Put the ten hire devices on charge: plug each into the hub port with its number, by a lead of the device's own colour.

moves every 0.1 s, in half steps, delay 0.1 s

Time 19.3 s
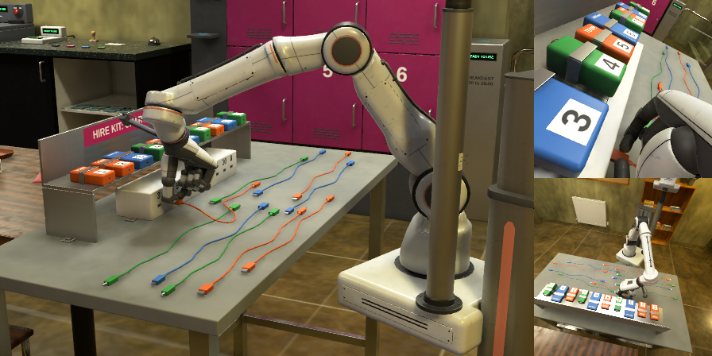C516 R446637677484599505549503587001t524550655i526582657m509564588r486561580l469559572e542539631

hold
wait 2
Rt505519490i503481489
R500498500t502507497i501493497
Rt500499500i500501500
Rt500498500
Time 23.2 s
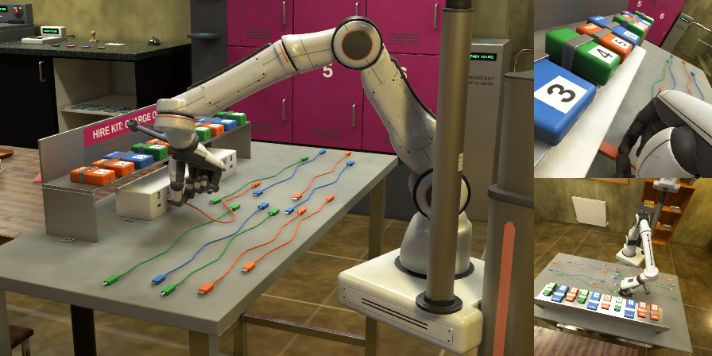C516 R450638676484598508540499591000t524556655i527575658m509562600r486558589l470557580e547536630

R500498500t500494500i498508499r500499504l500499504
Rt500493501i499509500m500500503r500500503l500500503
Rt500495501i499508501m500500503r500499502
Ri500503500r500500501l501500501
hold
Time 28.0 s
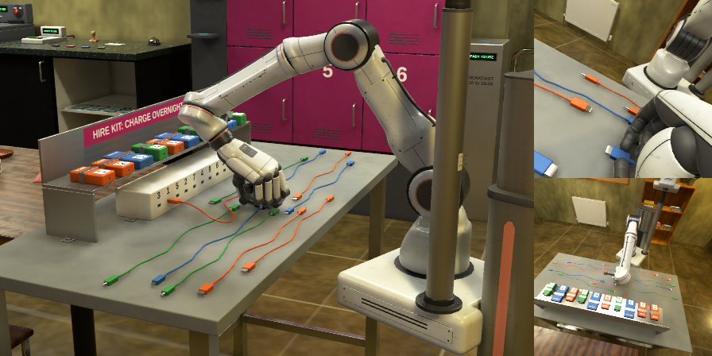C516 R498644685508598517592499460000t524551655i526584657m509562605r486557593l470556584e546539645

Rm500500495r500500496l501501496
Rt503526486i505476486m500500496r500500496l501501496
Rt503526485m500500496r500500496
Rm500500496r500501496l500501497
Rm500500496r500501496l500501497
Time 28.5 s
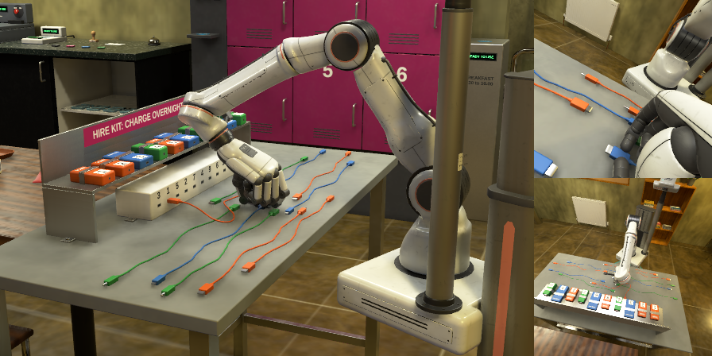C516 R498644685508598517592499460000t525551655i526583657m509562597r486557587l470557578e546539645

Ri505476485m500500496r499501496l500501497
R503490500m500500496r499501496l500501497
R503478500
R502458499m500501497r500502498l500501498
R502436499500498500500
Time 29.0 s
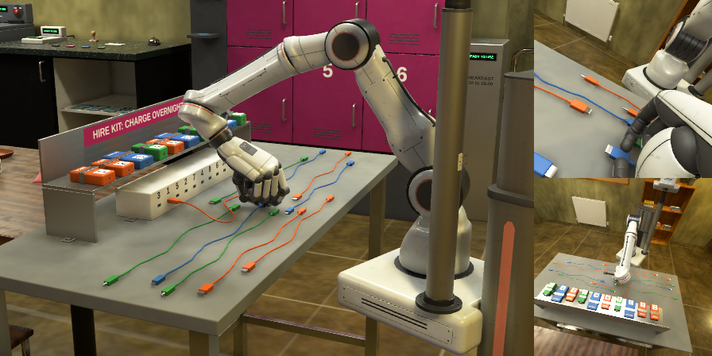C516 R498643685508598517592499460000t525551655i525583657m509562591r486558581l469559573e547538645

R489432491500484500500m500502498r500502499
R465448476500458500500
R447466464502440499500
R444480459502432499500
R442490460502430499500
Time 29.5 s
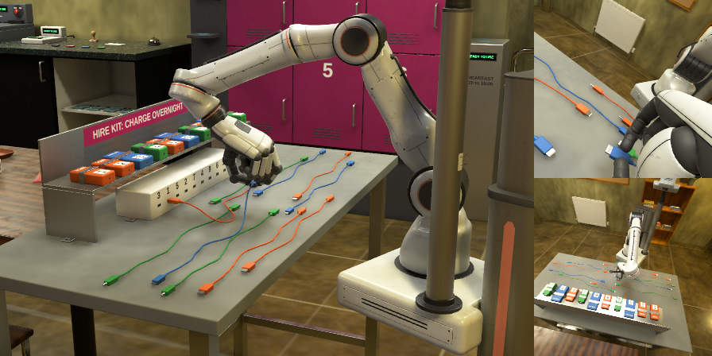C516 R491628681503598518599499487001t525551655i525583657m509564588r486560580l469559572e549535639

R443492462501430502500
R441494461501430502500
R442494463501430502500
R439498462501430502500
R437500464500430503500
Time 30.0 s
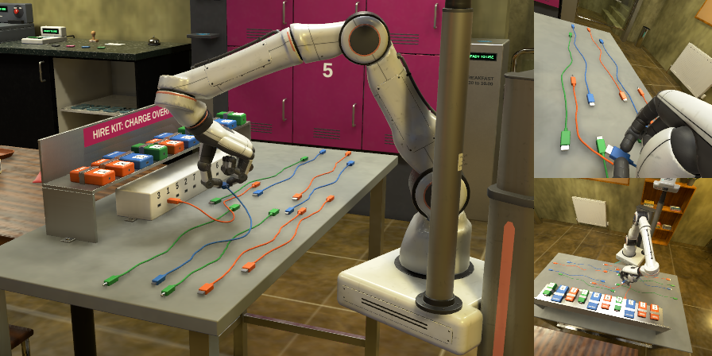C516 R474626671492598517586498550001t525551655i525583657m509564588r486560580l469559572e551533629

R435508468498432501500
R429514472500434503500
R431526485500448503500
R439540504500474503500
R451542518
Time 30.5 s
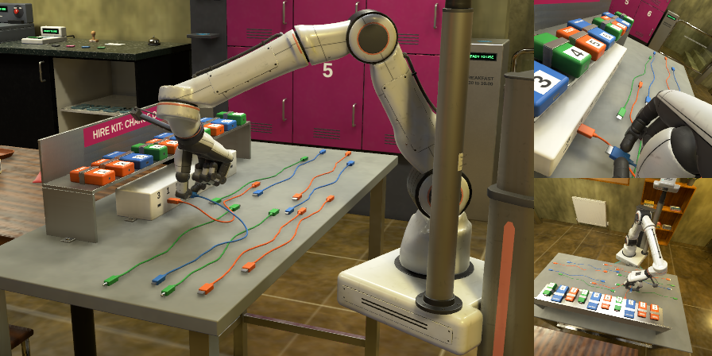C516 R455630662485599509543498590001t525551655i525583657m509564588r486560580l469559572e552533625

R466530517
R479512512499500506500
hold
hold
hold
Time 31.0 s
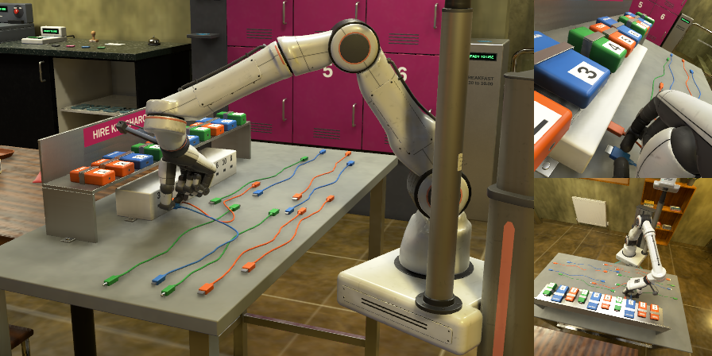C516 R446637665484598508540499592001t525551655i525583657m509564588r486560580l469559572e544537626

hold
R493498505497500495500
R484500509491500491500
R484500509493500493500
R492498506
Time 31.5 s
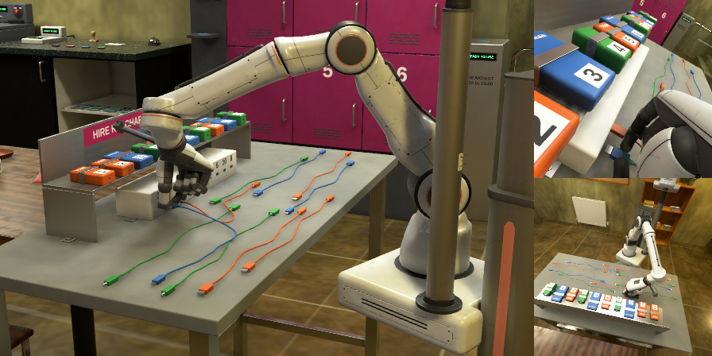C516 R445637666486599506540500592001t525551655i525583657m509564588r486560580l469559572e542539627

R495498503
R497500502502500503500
R496500501503500508500
R496502501504500512500
hold
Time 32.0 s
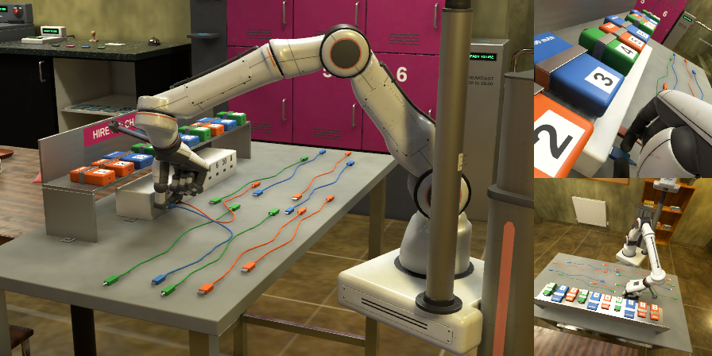C516 R442637667486599505540501592001t525551655i525583657m509564588r486560580l469559572e541540628

hold
hold
hold
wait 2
R498500501506500498500
R496500501512500496500
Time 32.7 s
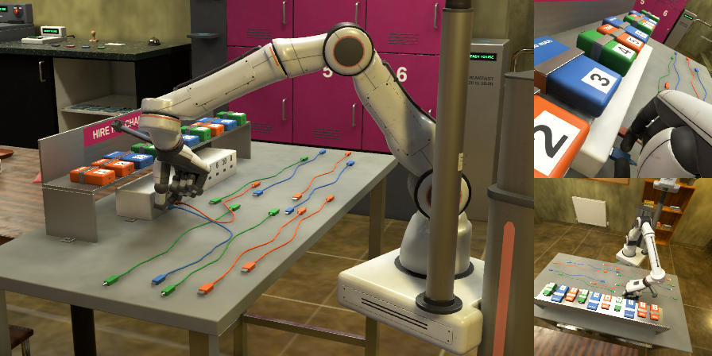C516 R442638667482598506540502592001t523551655i525583657m509564588r486560580l469559572e542539627

R496500501510500497500
R497498502503500500500
R497498502489500505500
R496498505478500511500
hold
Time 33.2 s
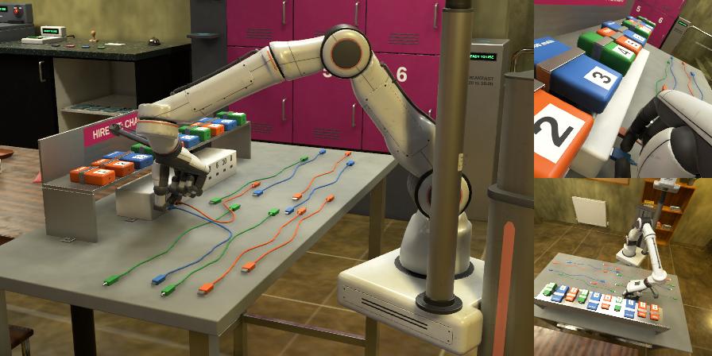C516 R442638667483598509541499591001t523551655i525583657m509564588r486560580l469559572e541540627

hold
R496502501503498498500
R494502499508498497500
R494502499506500498500
R496500501
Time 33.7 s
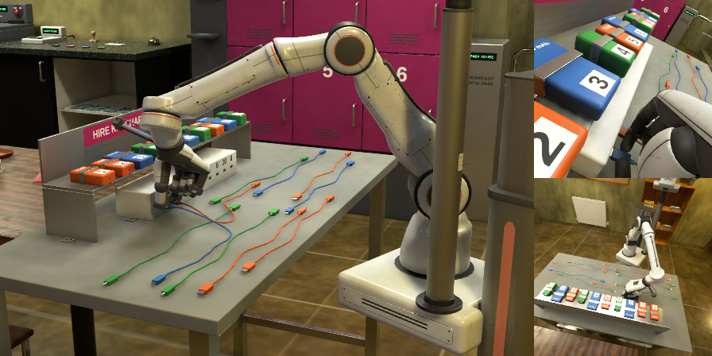C516 R442638667481598506541503591001t523551655i525584657m509564588r486560580l469559572e542539627

hold
hold
R497500502498500501500
R498500501494500502500
R500500503492500503500
R500500503494500502500
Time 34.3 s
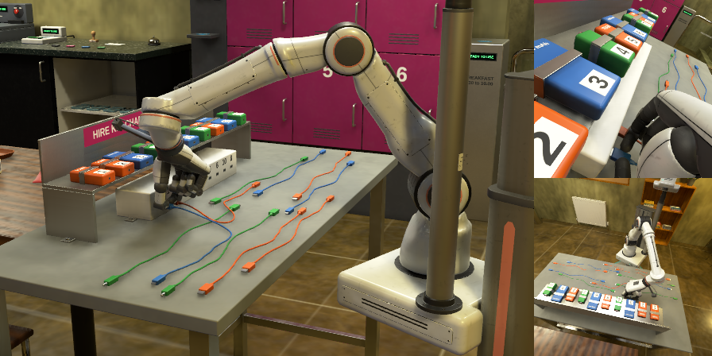C516 R442638667480598505542504591001t523551655i525583657m509564588r486560580l469559572e542539628

R497500502
R495502503498500501500
R494502502
R492502503501500502500
R492502503504500499500
R491502501506500498500
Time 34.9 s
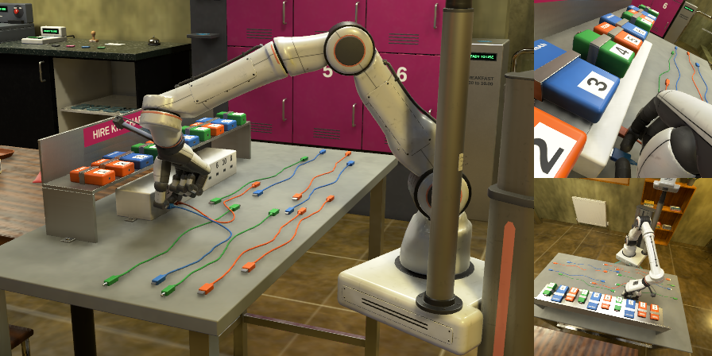C516 R441637667480598504542505590001t522551655i525583657m509564588r486560580l469559572e542539628

R493500500
R494500502502498499500
R494500502500498500500
hold
Rt505520489i504481489
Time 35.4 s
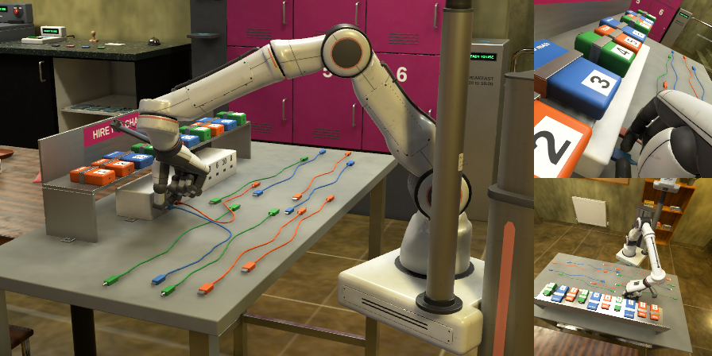C516 R441638668481598507543501590001t522551655i525584657m509564588r486560580l469559572e541540627

R498498501t502507497i501493497
R503498500t500499500i500501500
Rt500498500
Rt500497500i500502500
Rt500497500i500503500
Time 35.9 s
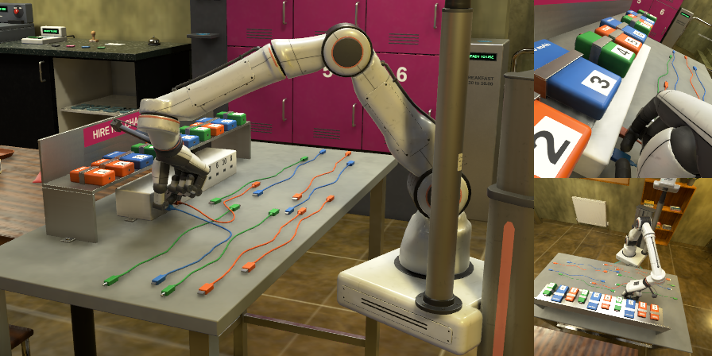C516 R441638668481598507542502591002t522550655i525584657m509564588r486560580l469559572e541539627

R504498499502500499500t500497500i499505500
R515500494508498494500
R526500489514496492500i499504500
R530502486514498492500t500499500
R524504488510498493500i500499500m500499503r500499502l500499502
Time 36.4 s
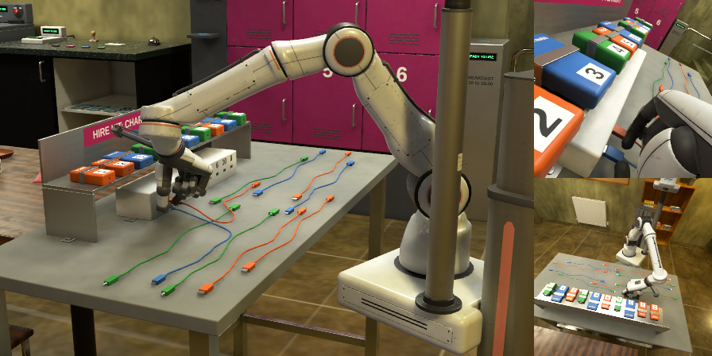C516 R445638666485598514540494591009t522547655i525590657m509564588r486560580l469559572e542539626

R515506494t501499500m500498509r500499505l500498505
R510504497503500498500t502500500i500498500m500497511r500498505l501496506
R506500498t502500500i500499500m500499510r500498509l501498507
R503500498500500500500m500500508
Rm500500503r500499506l500501504
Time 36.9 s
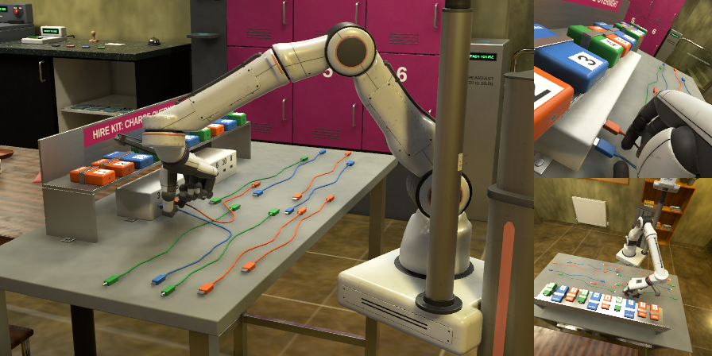C516 R448639665488598518540489591007t524546655i525588657m509561600r486558586l469556579e542539624

Rm500501503l501500502
Rt500502500i500497500m500501502r500500503l501499503
Rt501504500i501495500
R503500500i501495500
Rt500504500i501494500
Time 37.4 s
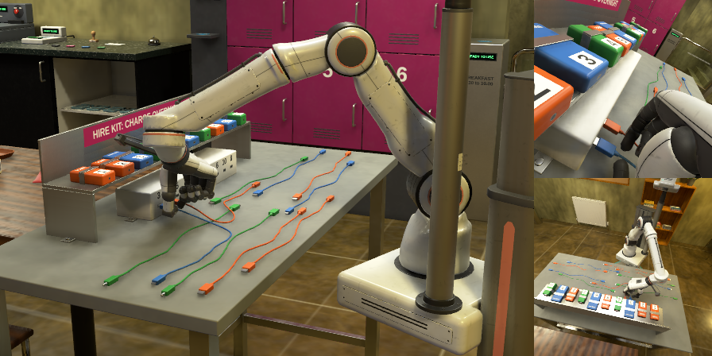C516 R448639665488598517540489591004t525549655i525585657m509562605r486557594l470555584e542539624

R503500500i501495500
Rt499503500i500494500
Rt500503500i500494500
R498496501t500504500i500494500
R495494503t500504500i501495499
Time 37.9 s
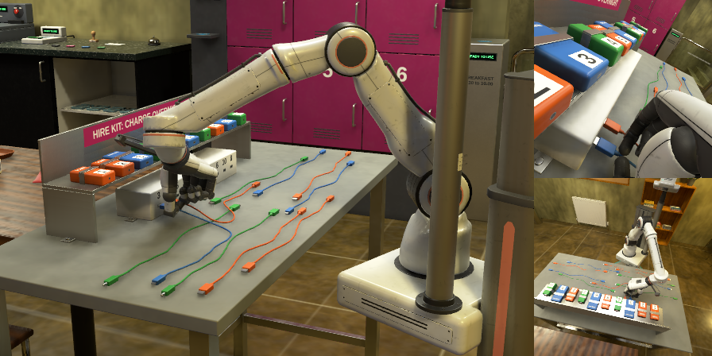C516 R448639665488598517540489591000t524553655i526577657m509562605r486557594l470555584e542539624

R492492506t500504500i501494499
R492494506t500505499i500500499
R489494505t501504497i501495497
R487494506t502513492i503485490m500500496r500501496l500501497
Rt504521487i505476484r500500496l501500496
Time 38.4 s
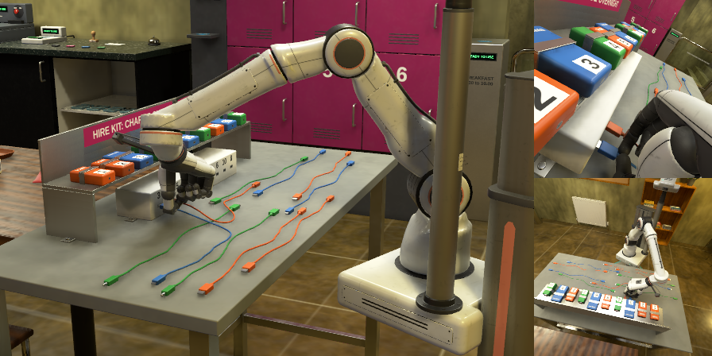C516 R447639666488598517540489591000t523557655i526576658m509562605r486557594l470555584e541539625

Rt505524485i506473481m500500495r500500496l501501496
Rt505524485m500500495r499500496l501501496
Rr499500496
Rm500500496r500501496l500501497
Rm500500496r500501496l500501497
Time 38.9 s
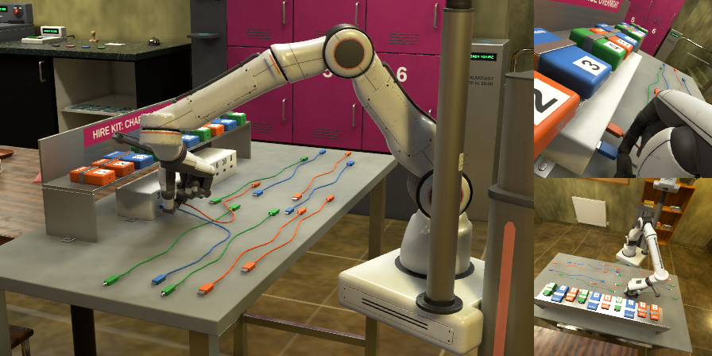C516 R446638666488598517540489591000t523557654i526576658m509562597r486557587l470557578e541540625

R490496507
R489494508m500500496r500501496l500501497
R487496509m500500496l500501497
R486498508
R485498506m500501497r499502498
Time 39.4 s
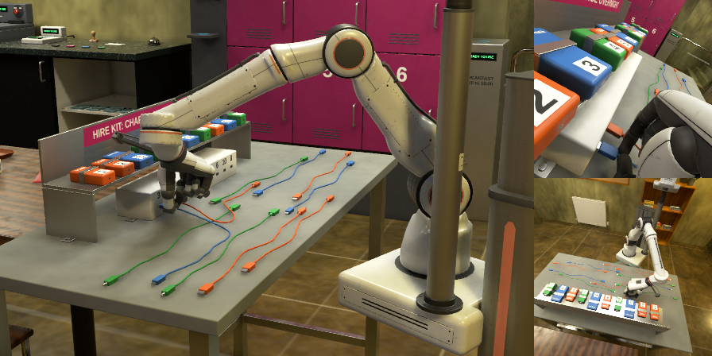C516 R446638666488598517540489591000t523557654i526576658m510562592r486559582l469559574e541540625

R485496506
hold
hold
R486496508
hold
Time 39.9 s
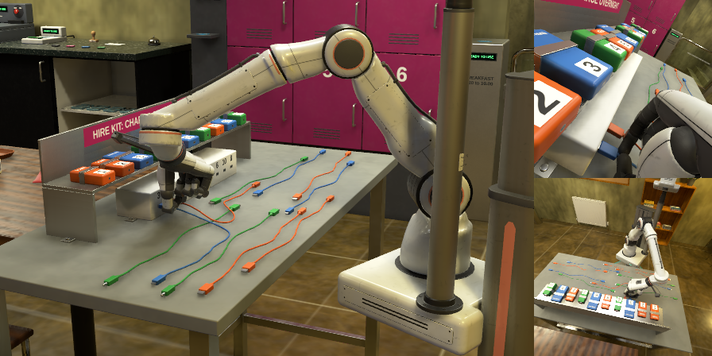C516 R446638666487598518540489591000t523557654i526576658m510563589r486560580l469559573e540540625

hold
R496498505t505522487i505476483m500500501r500501500
R501498502t504510493i503488490m500499506r500499505l501499502
R501498502t502497499i500502497m499498513r500497511l501497508
Rt501492501i499508499m499499509r500499508l501498507
Rt501491502i499509500r500499504l500499504
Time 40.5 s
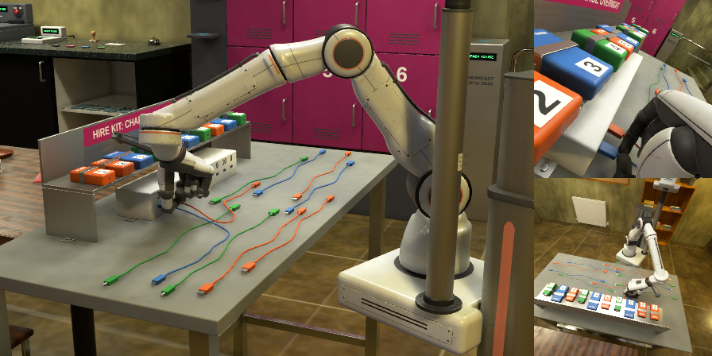C516 R446638666488598517540489591000t524556653i526577656m509561598r486558588l470556578e541540625

Rt501492502i499508501m500500503r500500503l500500502
Rt501495501i500502500m500500503l500500502
R503494500t501496500i500501500m500500503r500500503l501500502
R509482499498500501500i500501500m500500503r500499502l501500502
R514466492497498502500t499500500i499501500m500500503r500499502l501500502
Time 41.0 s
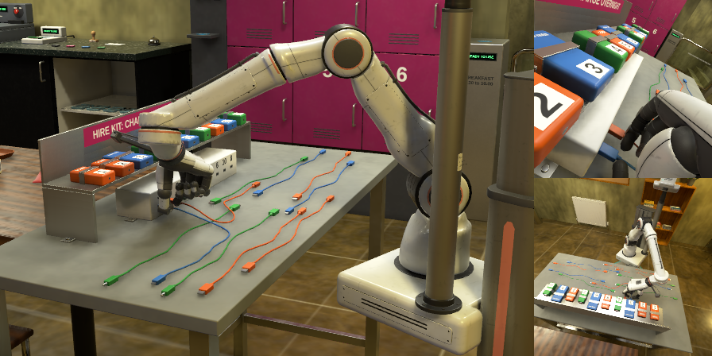C516 R446638666488598517540489591006t525546655i526586657m509561603r486558592l469556582e541539625

R529454475491492504500l500500502
R541452451486480505500l500499502
R535464418490460503500
R522480393493444500500
R511492381497436500500
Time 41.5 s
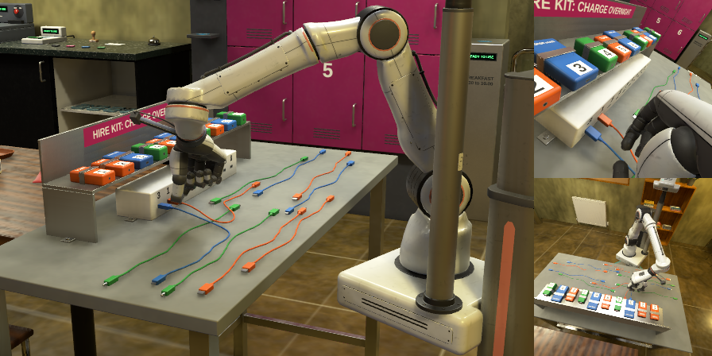C516 R452628652482598506518498598007t524546655i525587657m509561605r486557594l469555585e557530623

R509494381497434500500
R505498383497432500500
R502498386497432500500
R501500384497434500500
R501500384497434500500
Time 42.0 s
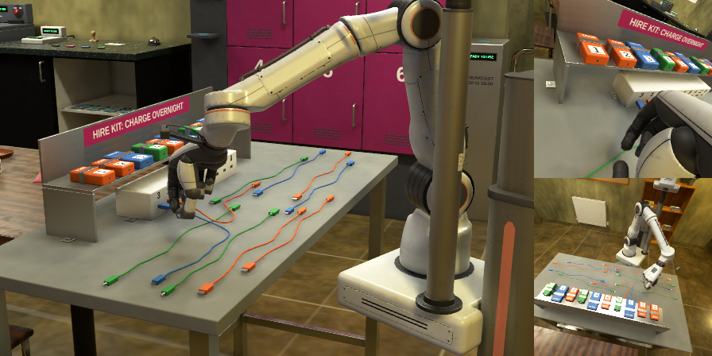C516 R454627620484599494458499591007t524546655i525587657m509561605r486557594l469555585e574525621

R498504384497432500500
R498508386496434501500
R499514395496438501500
R499520410497446502500
R499524440497464502500
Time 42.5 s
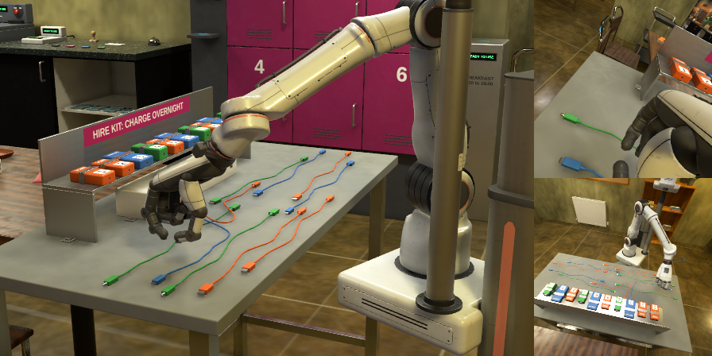C516 R454630591491599486416500555007t524546655i525587657m509561605r486557594l469555585e578524620

R497526465496480501500
R499516488497490500500
hold
R500498503
hold
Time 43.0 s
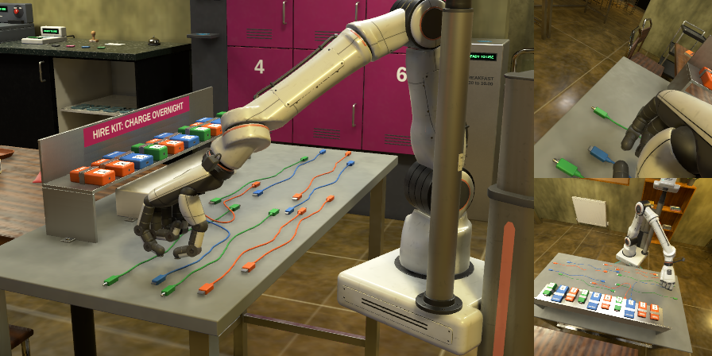C516 R454635582494599484407500537007t524546655i525587657m509561605r486557594l469555585e576525619

hold
hold
hold
R500500503
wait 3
R498502494500502500500
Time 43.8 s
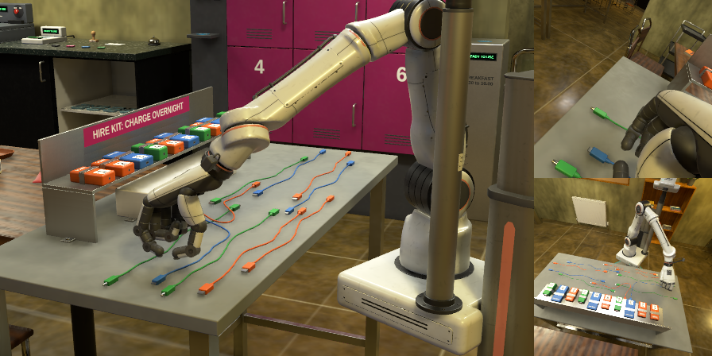C516 R453635582494598484407500538007t524546655i525587657m509561605r486557594l469555585e576525619

R494506485500504500500
R488514476500506500500
R486520473
R491530480500504500500
R497536492
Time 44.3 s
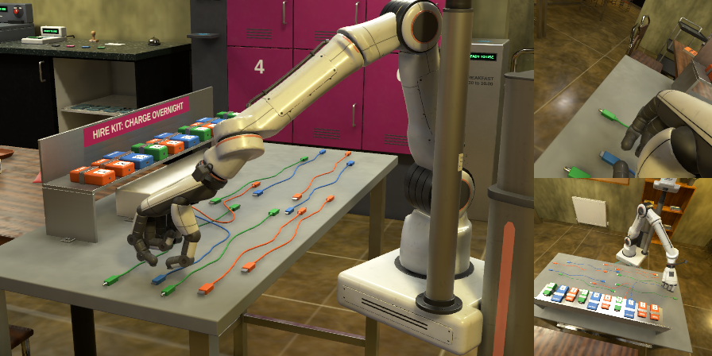C516 R450639577493598484409500541006t524546655i525587657m509561605r486557594l469555585e571526616

R499530498
R500520500
R503510500
hold
hold
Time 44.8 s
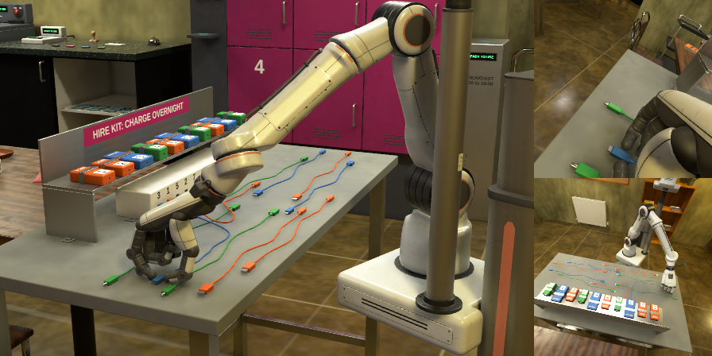C516 R450645576493598484409500542006t524547655i525587657m509561605r486557594l469555585e567528614

Rt500499500
Rt500502500i500497500
Rt500504500i500495500
R501498502
Rt500504500i501495500
Rt500503500i501495500
Rt501502498i501496498m500501500r500500499l501500499
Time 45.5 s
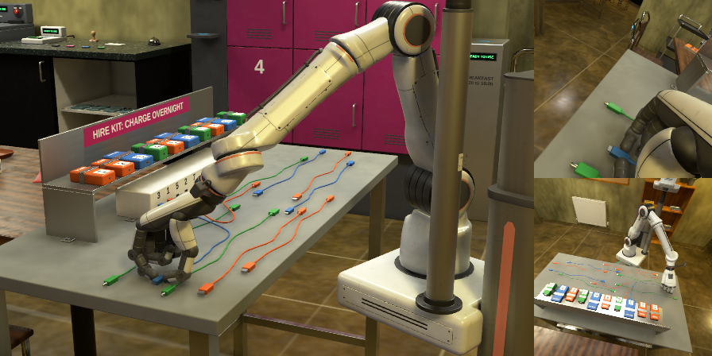C516 R450645576493598484409500542000t524551655i526582657m509561605r486557594l469555585e567528614

Rt502512493i502487492m500501497r500501496l501501497
Rt503521488i504479486m500500495r500500496l501501496
Rt503523487i504478486r500500496l501501496
Rt503525487i505477486m500500495r500500496l501501496
Rm500500496r500500496
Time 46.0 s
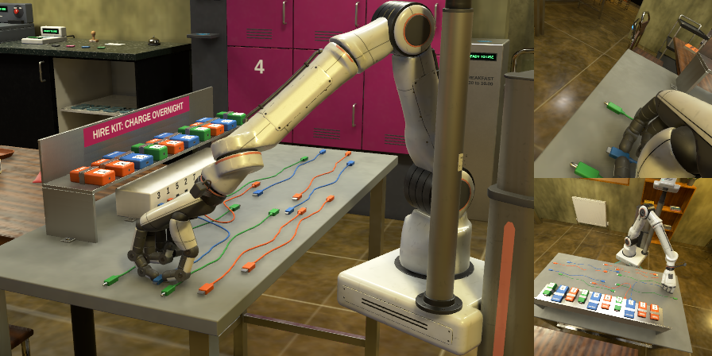C516 R450645576493598484409500542000t524552653i528581656m509561600r486557589l470556580e567528614

Ri504476485m500500496r500501496l500501497
Rt505524487m500500496r500501496l500501497
hold
R501486502m500500496r500501496l500501497
R503472500m500500496l500501497
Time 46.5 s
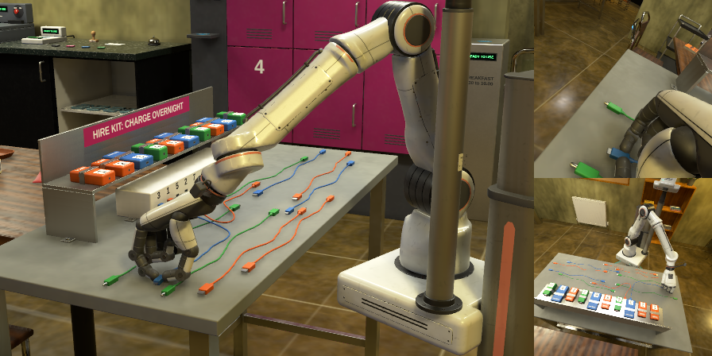C516 R450645576493598484409500542000t523552654i526581657m509562594r486558584l470558575e567528614

R501450502
R501434502m500502498r499502498l500501498
R500414510500504500500
R502404523500512500500
R502410558500528500500
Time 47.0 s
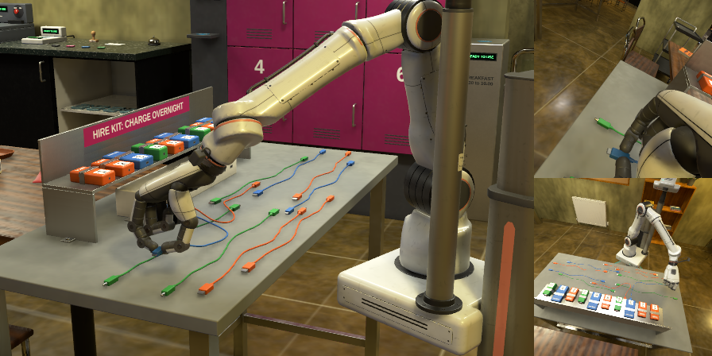C516 R450631577492598484410500543000t523552654i526581657m509563590r486560580l469560572e573526617

R503430591500544500500
R502450609500554500500
R502462614500558500500
R503470621502562499500
R503474621503562498500
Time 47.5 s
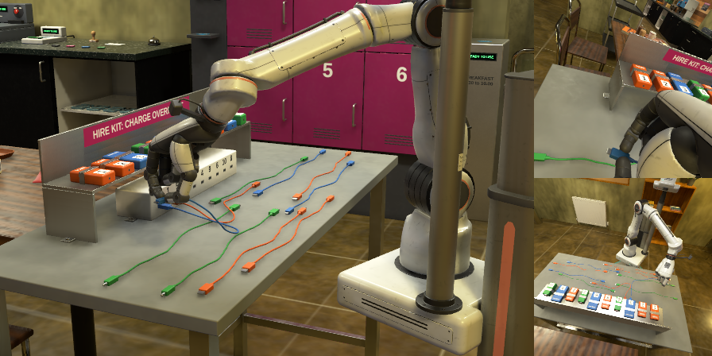C516 R450613600486598487434500575000t523552654i526581657m509564590r486560580l469560572e579524621

R501478622503562498500
R500482620502560499500
R499482623503562500500
R499484623504562499500
R496488623503562498500
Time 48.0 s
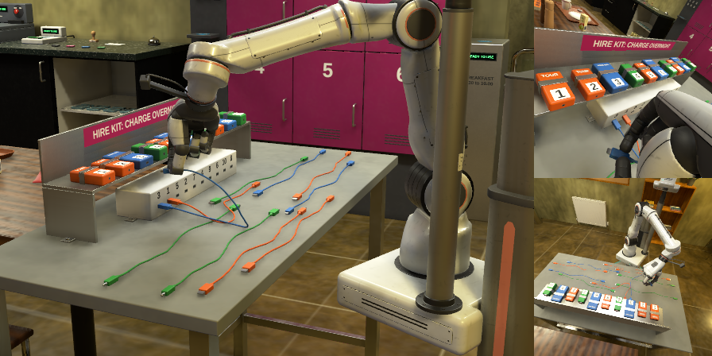C516 R450606635481598497490501600000t523552654i526581657m509564590r486560580l469560572e573525622

R494492622503560498500
R486502615503554498500
R478514604502548499500
R466532573503530500500
R460540541
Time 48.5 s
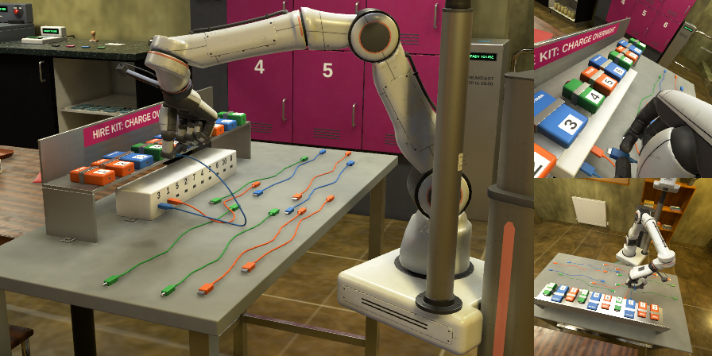C516 R447606663483598505535501594000t523552654i526581657m509564590r486560580l469560572e554532626

R465532520503502500500
R475518513
R489506508t506524487m500500499r500501499
R498500504
hold
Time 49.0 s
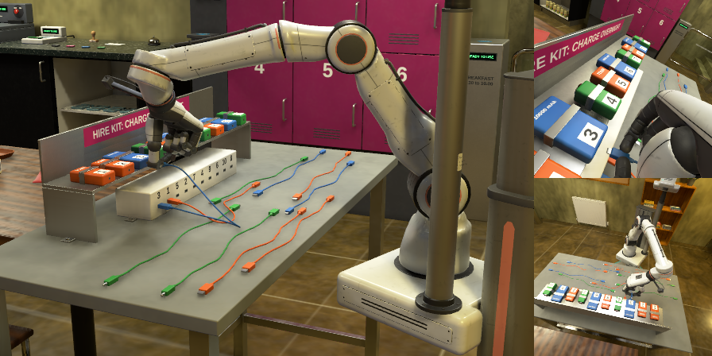C516 R439613670484598507540500592000t523552654i526581657m509564589r486560579l469560572e543538628

hold
hold
hold
R503496498
hold
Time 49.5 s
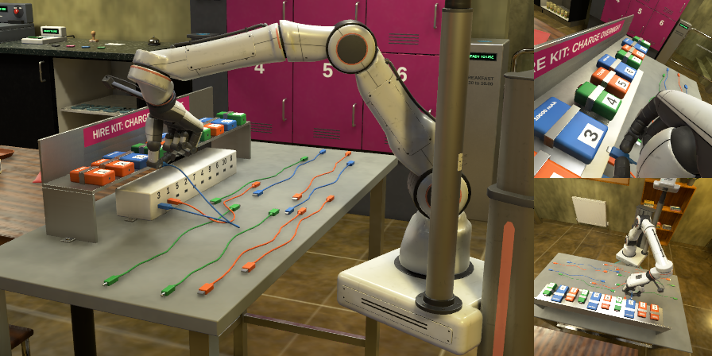C516 R439613670483598507540500592000t524552654i526581657m509564589r486561579l469560572e544538628

R504498499
hold
hold
hold
R495496503503504498500
R489496505505506497500
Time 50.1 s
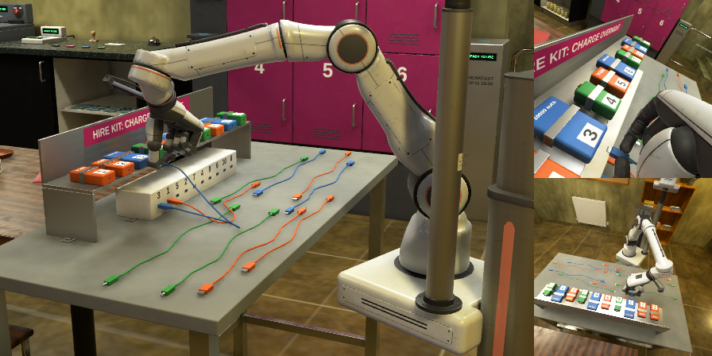C516 R439613670484598508540500592000t524552654i526581657m509564589r486561579l469560572e544537628

R488500504
R493500505500502500500
R496498505
R495498503500502503500
R496498501501506504500
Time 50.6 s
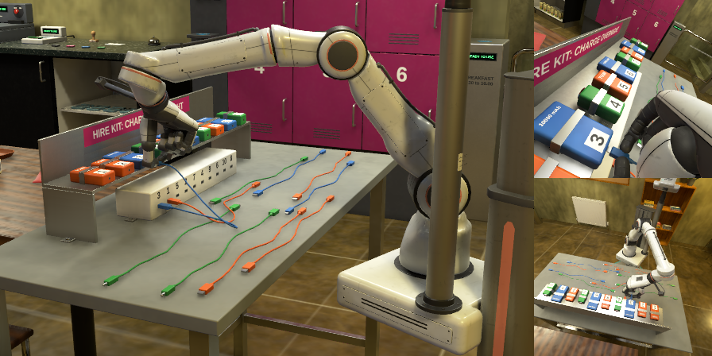C516 R436613671485598510543498590000t524552654i526581657m509564589r486561579l469560572e539541628

R494498502502510506500
hold
hold
hold
hold
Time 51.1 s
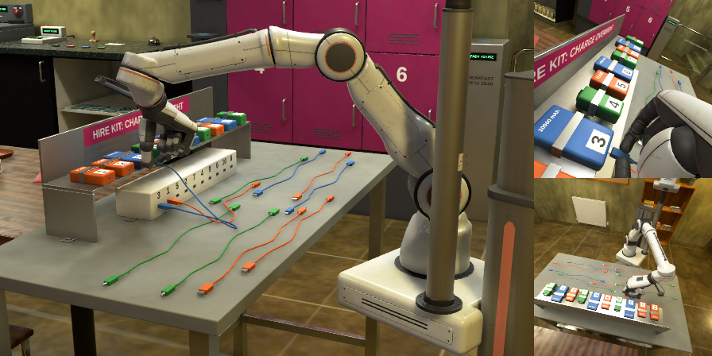C516 R435613671483598511547498588000t523552654i526581657m509564589r486561579l469560572e538542628

hold
hold
hold
R497496502501504502500
R494498502502508503500
R492498503503510505500
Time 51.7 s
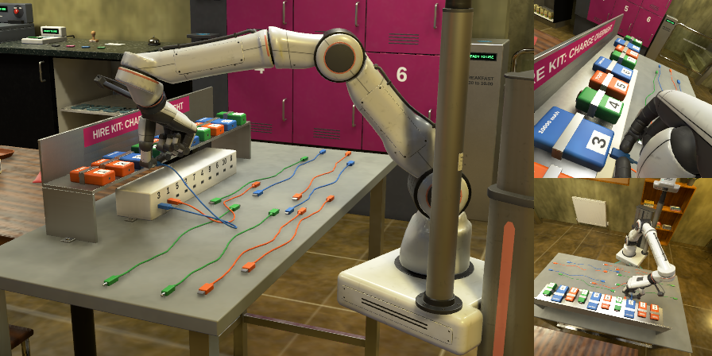C516 R435613671482598512549498587000t523552654i526581657m509564589r486561579l469560572e537542628

R491500504503510505500
R489500505502510506500t507524488i505475484
R488498504501508504500
R489498505501504502500t506524487
hold
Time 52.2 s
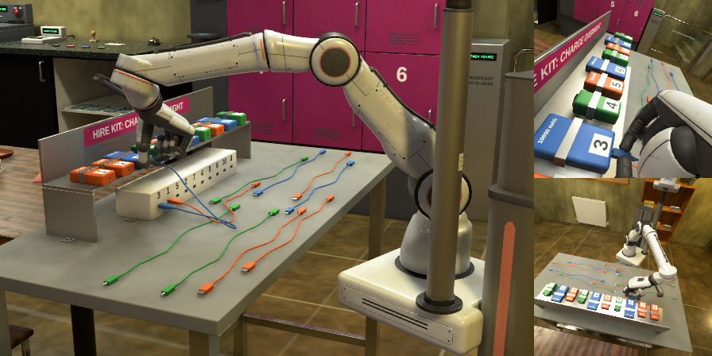C516 R434613671480597515557499582000t522554653i526581657m509564589r486561579l469560572e535544628

hold
hold
R500498503t505518491i503480489
R503498500t502506498i501493497
Rt500499500i499500500
R501498502i499501500
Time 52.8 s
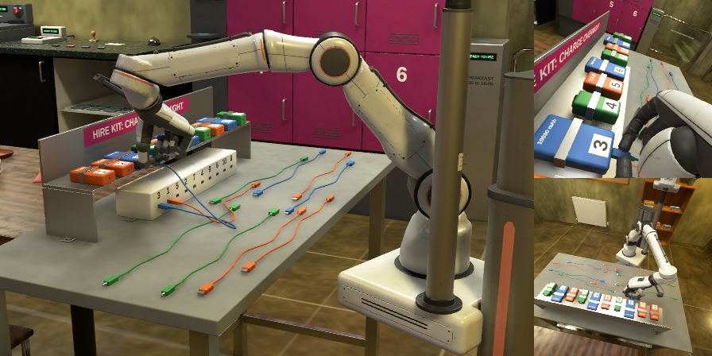C516 R434613671479597516558499582000t522554654i527582657m509564589r486561579l469560572e535544628

Rt500498499i500501499
Rt500498499i500502499
Rt500497500i499503500
Rt500497500i499503500
R503496500t501497501m500499503r500499502l500499502
R506482498t502498501m500499508r500499505l500498505
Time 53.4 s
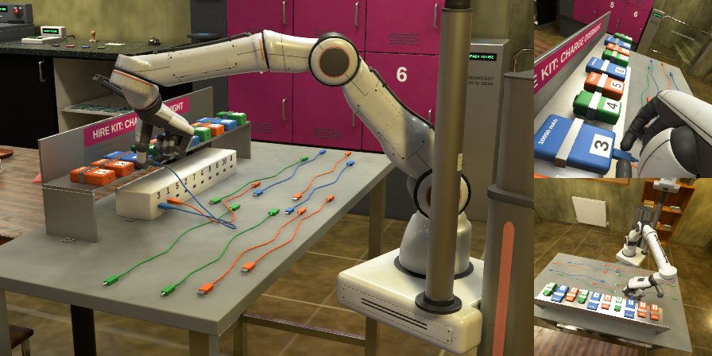C516 R433613671480597516557499582003t521550653i526585657m509564589r486561579l469560572e535544628

R515468497499502498500t502498501m500500510r500498505l501496506
R538458498495508496500t502499501m500500509r500498509l501498507
R559462507493516493500m500499508r500499506
R574484536493534493500m500500503r500500505l500500504
R582512564494552495500m500500503r500500503
